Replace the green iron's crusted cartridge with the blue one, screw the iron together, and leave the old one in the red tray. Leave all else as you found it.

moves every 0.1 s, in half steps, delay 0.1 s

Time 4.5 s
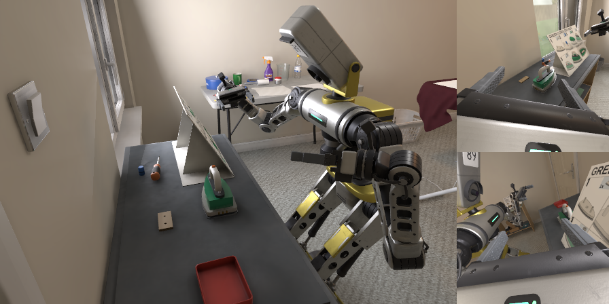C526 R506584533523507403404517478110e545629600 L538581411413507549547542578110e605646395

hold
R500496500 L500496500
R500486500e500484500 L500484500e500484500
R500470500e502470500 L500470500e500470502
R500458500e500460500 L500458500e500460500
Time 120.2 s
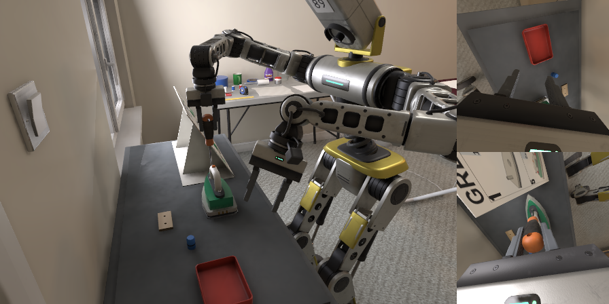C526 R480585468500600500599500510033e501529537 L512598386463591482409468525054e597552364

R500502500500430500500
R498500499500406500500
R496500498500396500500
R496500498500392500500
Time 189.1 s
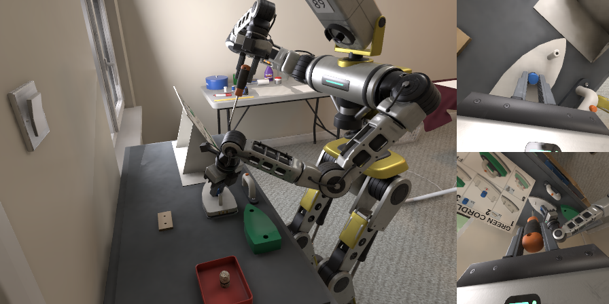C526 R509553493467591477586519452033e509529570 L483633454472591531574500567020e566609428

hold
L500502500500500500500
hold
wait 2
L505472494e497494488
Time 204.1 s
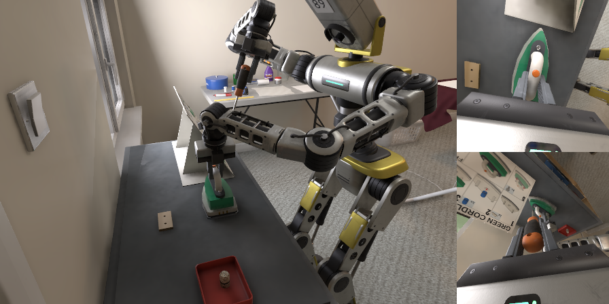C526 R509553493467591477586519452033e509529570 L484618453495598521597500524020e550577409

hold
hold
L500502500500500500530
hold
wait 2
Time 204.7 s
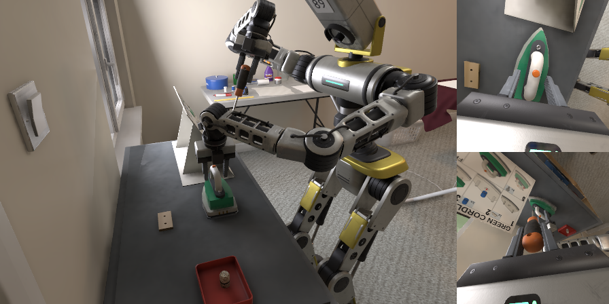C526 R509553493467591477586519452033e509529570 L484618453495598521597500524050e550577409

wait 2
R485516500504506495500 L501472494
R467534496509510491500 L504444486
R453544483514514484500 L506426481501494503500
R447548472513516480500 L512426477504486506500
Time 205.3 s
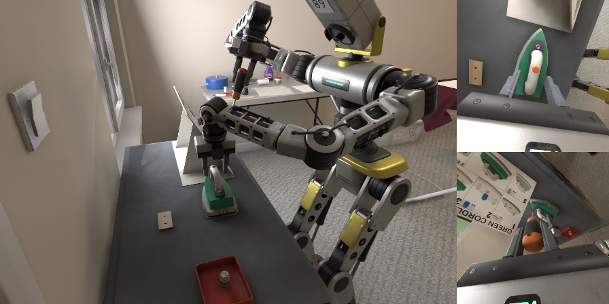C526 R504558492471594482584516448033e506531566 L485610451494598521597500525050e550573406

R444544458512518479500 L515448472506478511500
R442536448511520481500 L517476468507472514504
R446530441509520480500e480500423 L519492462509468515500e541520444
R449528438507520479500 L522500461509468515500
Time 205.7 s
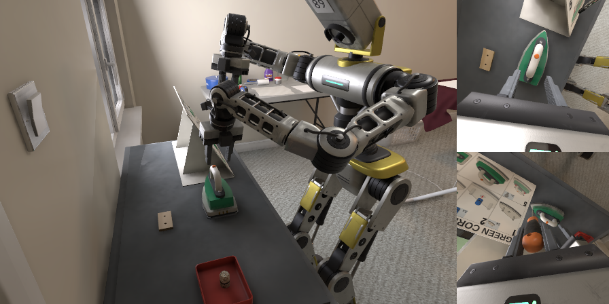C526 R491567482486599495578508438033e501533552 L488601445481595524591508542054e557575395

R454532440506518483500 L522504460507470514500
R463538446502516486500 L522506455506470516500
R475538463500510491500 L523508449504468515500
R487534481500504496500 L525506445502468514500
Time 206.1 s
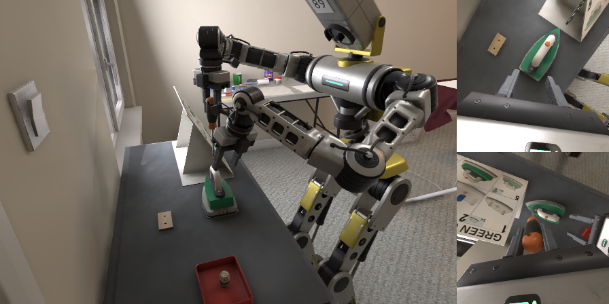C526 R482575470499600500570501428033e499537538 L493601435464591522576515563054e569581384

R494520493 L527504440500468515500e554550482
L529502430496468514500e551578508
L532500418494468508500e546570514
L536494409491468505500e543546506
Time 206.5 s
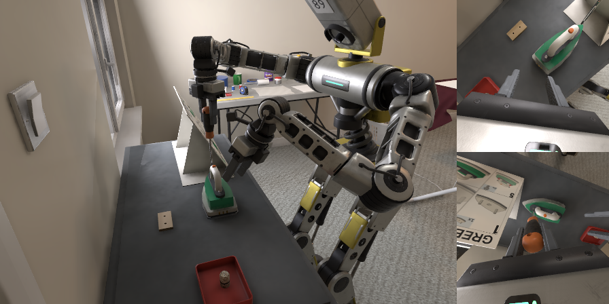C526 R481578468500600500569500428033e498538537 L499602421451586511557523579054e580594383

L538488401487470501500e535516490
L536482400484474493500
L533478403484480486500
L529478410486486483500
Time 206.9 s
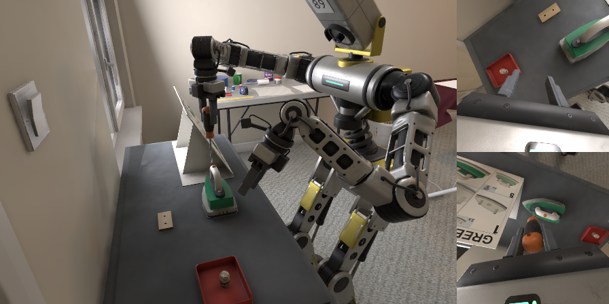C526 R481578469500600500569500428033e498538537 L507599399452587492540530587054e587593379

L522490431490490483500
L516502455493494486500
L509506475495496491500
hold
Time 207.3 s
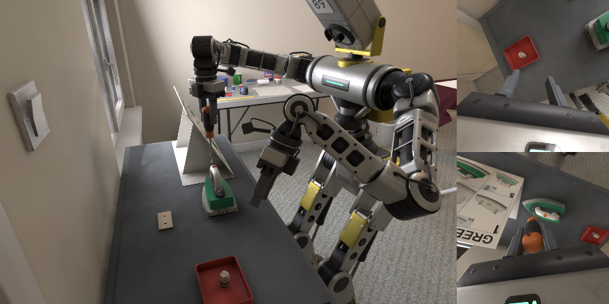C526 R481578469500600500569500428033e498538537 L511597386462591483537532587054e588589376

hold
hold
hold
R500508496500516500500
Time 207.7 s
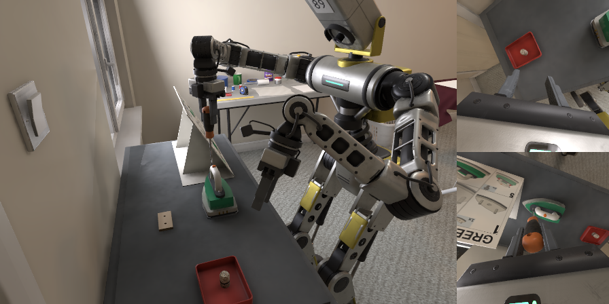C526 R481578469500600500569500428033e498538537 L512597385463591482537532587054e587589376

R501516494500536500500
R501514494500564500500
R500506496500586500500
R499500497500596500500e503488499
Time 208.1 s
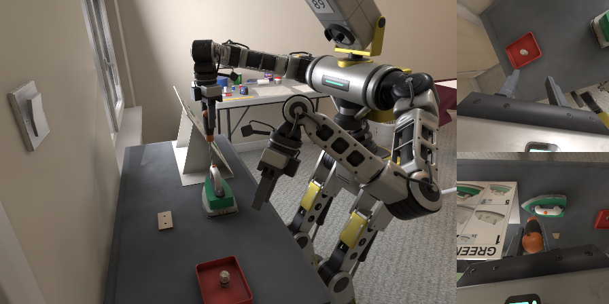C526 R481581467500600500531500405033e498538536 L512597386463591482537532587054e587589376

R499502497500592500500
R501508498500558500500
R500512500
R500508500
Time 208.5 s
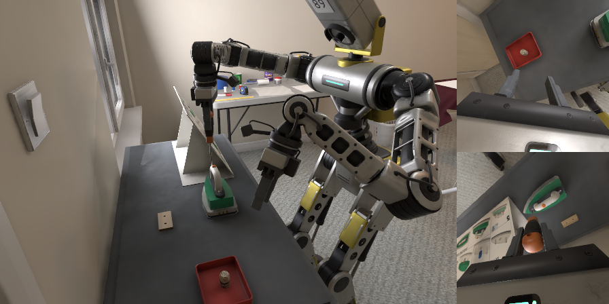C526 R481582467500600500487500401033e498538536 L511597386463591482537532587054e587589376

hold
R500500500500500500500
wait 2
R502500501
R501502503
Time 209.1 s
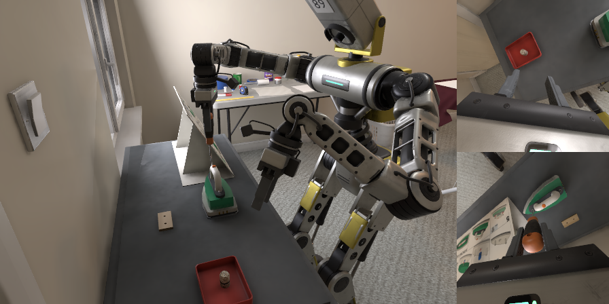C526 R481583467500600500487500401033e498538536 L512597386463591482537532587054e587589376

R499508502
R500512500500506500500
R500508500500536500500
R501502498500570500500
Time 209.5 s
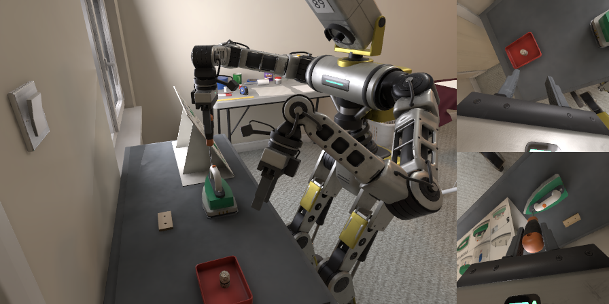C526 R481584467499600500475500403033e498538537 L512597386463591482537532587054e587589376

R499502497499594497500
R497502497499606497500
R499502497500608500500e503486497
R499500497500608500500
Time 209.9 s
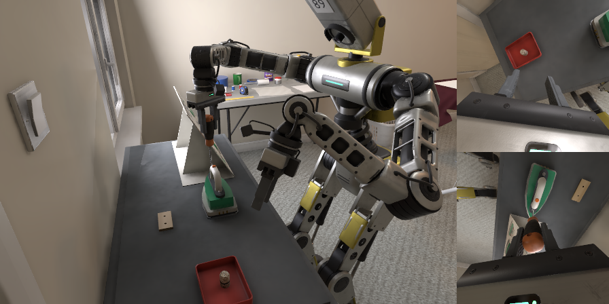C526 R480584467500600500415500447033e499537536 L512597386463591482537532587054e587589376

R498500499500610500500
R497500501500610500500
R497500501499610502500
R497500501499610502500
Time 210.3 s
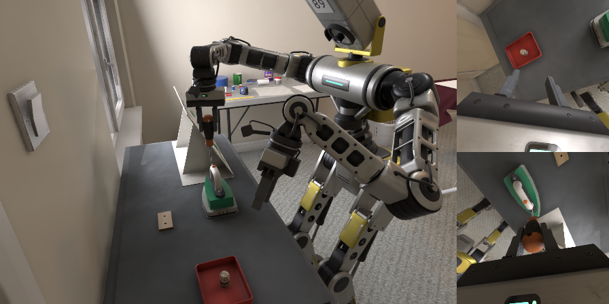C526 R480584467500600500404500527033e499535536 L512597385463591482537532587054e587589376

R497500501500610500500
R497500503500608500500e505482502
R498500504499608502500
R499500502501610503500
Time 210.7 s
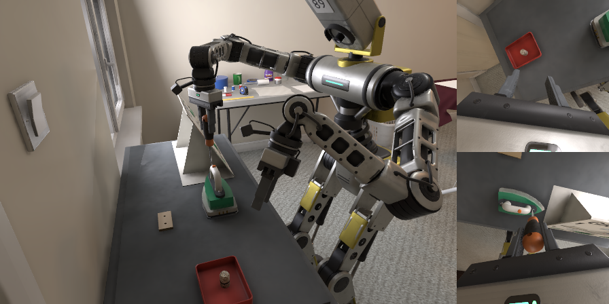C526 R480585467500600499455501589033e500532537 L512597386463591482537532587054e587589376

R499500502502610501500
R498500504502608501500
R500500504502608501500
R501500503502610501500
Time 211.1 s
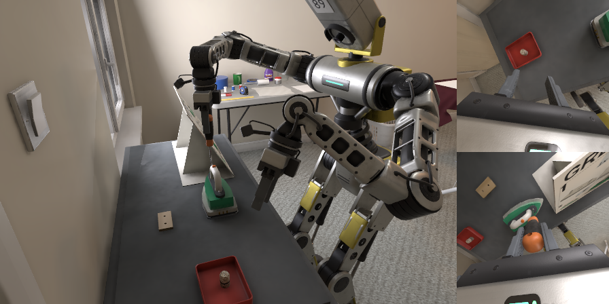C526 R480585468500600499535501594033e501529537 L512597385463591482537532587054e587589376

R501500503502610501500
R503500503502610501500e508480497
R504500502502610501500
R502500501502602501500
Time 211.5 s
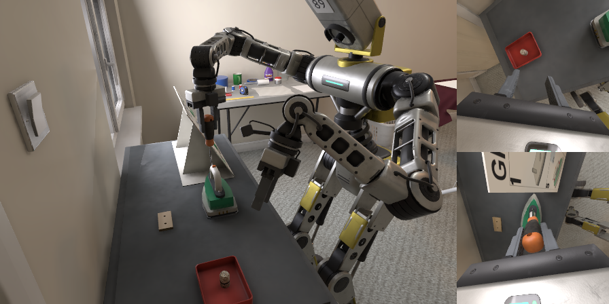C526 R480585468499600499593501537033e502526537 L512597386463591482537532587054e587589376

R502500501503562499500
R499500502501522498500
hold
hold
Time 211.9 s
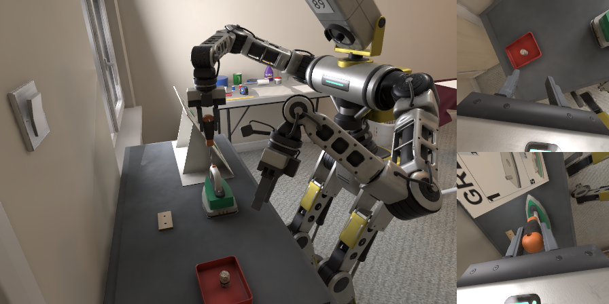C526 R480585468500600499600500509033e503525537 L512597385463591482537532587054e587589376

R502494501
R502488501502492501500
R500488500502454501500
R498494499500414500500
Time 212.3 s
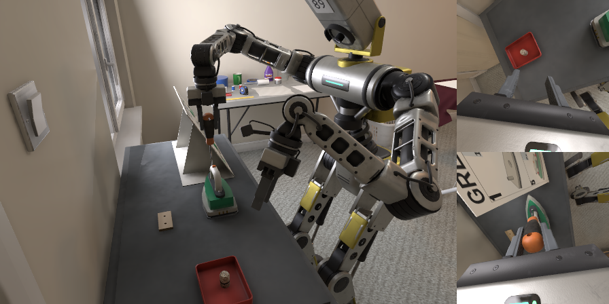C526 R480583468499600500597501524033e503525537 L512597386463591482537532587054e587589376

R496500498500398500500
R496500498500394500500
R498500499500394500500e496510500
R498500499500394500500
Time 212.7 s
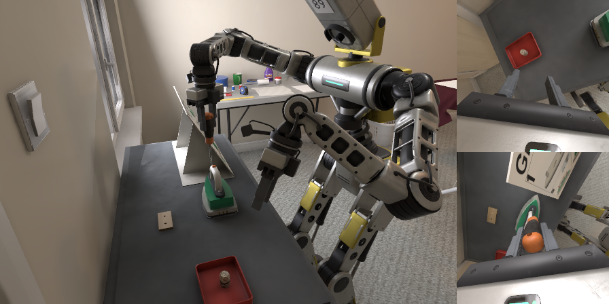C526 R480583468500600500551500586033e501528537 L512597386463591482537532587054e587589376

R499500497500392500500
R499500497500392500500
R499498497500394500500
R500500496500394500500
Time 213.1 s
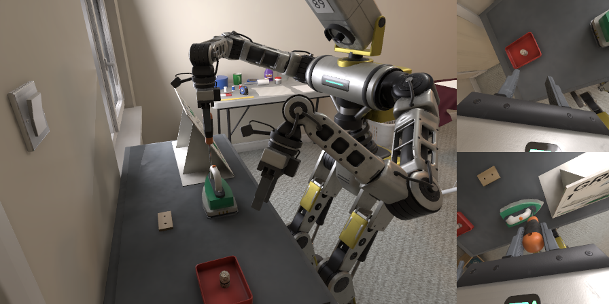C526 R479583468500600500473500596033e500531536 L512597386463591482537532587054e587589376

R502500496500392500500
R503500497498392499500e498506499
R501500498498394499500
R501498498500394500500
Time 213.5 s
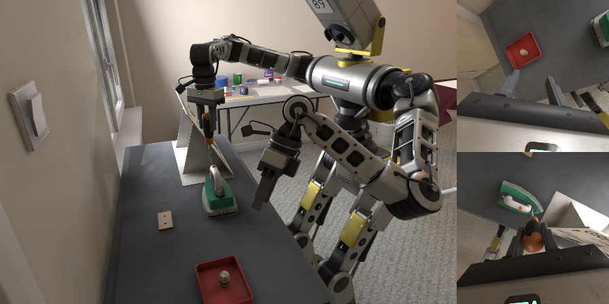C526 R480583467500600500411500546033e500533536 L512597385463591482537532587054e587589376

R503500499500392500500
R504500500500392500500
R502500501500394500500
R502500501500394500500
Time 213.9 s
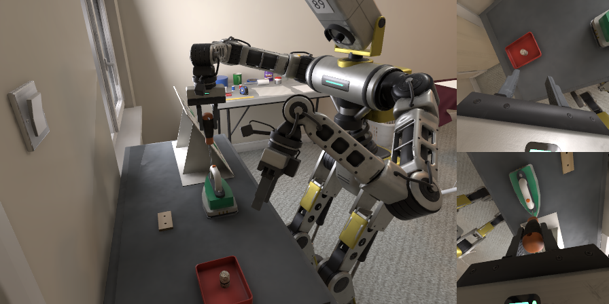C526 R480583467500600500406500467033e499536536 L512597386463591482537532587054e587589376

R502500501500392500500
R502498501500392500500e499502502
R504500502500394500500
R504500502500394500500
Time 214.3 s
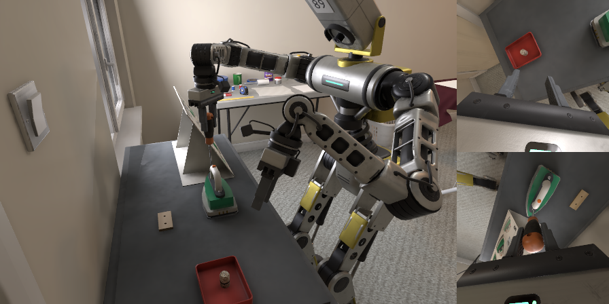C526 R481583467500600500459500409033e498537536 L511597386463591482537532587054e587589376

R501500503500392500500 L500500500
R501498503500400500500
R501500503500438500500
R500500500500478500500
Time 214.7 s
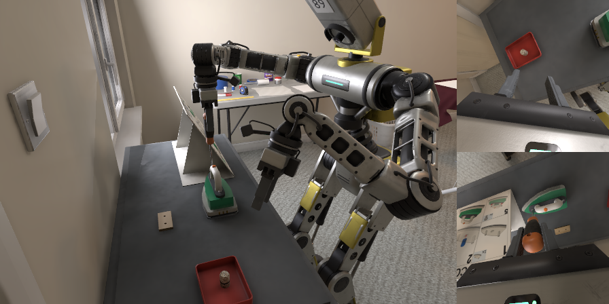C526 R481583467500600500525500403033e498539537 L512597386463591482537532587054e587589376

hold
hold
R501500503
R501502503
R500508500
